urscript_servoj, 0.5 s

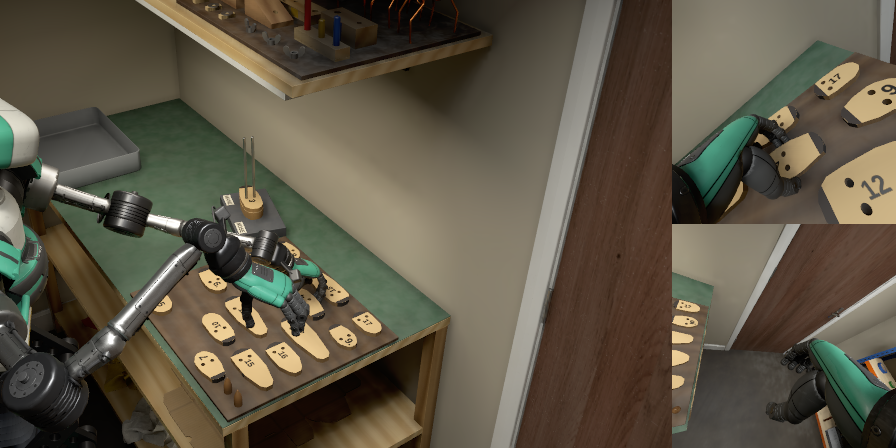R joints 92 70 -60 101 -110 89 -141, 524 -362 348, 1 0 -100, 98 -21 1, 61, tips 15 9 124, 21 85 126, 4 85 125, -12 86 122, -28 88 109. L joints 65 -2 -52 39 12 -65 59, 692 60 24, 2 0 -100, -94 -34 -2, 53, tips 15 -11 124, 24 -78 125, 6 -78 126, -10 -40 66, -21 -39 59. Torso joints 297. Base. Camera 329 -1376 1248, 24 80 -56, 96 -27 3
servoj([1.6024, 1.2144, -1.0422, 1.7680, -1.9258, 1.5575, -2.4622]) # right
rq_move(92) # right
set_thumb([0.015, 0.009, 0.124]) # right
set_index([0.021, 0.085, 0.126]) # right
set_middle([0.004, 0.085, 0.125]) # right
set_ring([-0.012, 0.086, 0.122]) # right
set_little([-0.028, 0.088, 0.109]) # right
servoj([1.1354, -0.0279, -0.9142, 0.6739, 0.2011, -1.1327, 1.0242]) # left
rq_move(115) # left
set_thumb([0.015, -0.011, 0.124]) # left
set_index([0.024, -0.078, 0.125]) # left
set_middle([0.006, -0.078, 0.126]) # left
set_ring([-0.010, -0.040, 0.066]) # left
set_little([-0.021, -0.039, 0.059]) # left
set_torso([0.297])
set_base([0.000, 0.000, 0.0000])

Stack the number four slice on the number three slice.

servoj([1.6012, 1.2154, -1.0425, 1.7701, -1.9259, 1.5567, -2.4610]) # right
rq_move(90) # right
set_thumb([0.015, 0.008, 0.124]) # right
servoj([1.1528, 0.0100, -0.9438, 0.7542, 0.2456, -1.1932, 1.0297]) # left
rq_move(161) # left
set_thumb([0.016, -0.031, 0.122]) # left
set_index([0.023, -0.068, 0.123]) # left
set_middle([0.006, -0.069, 0.122]) # left
set_ring([-0.010, -0.040, 0.061]) # left
set_little([-0.020, -0.040, 0.056]) # left
set_base([0.000, 0.000, -0.0003])
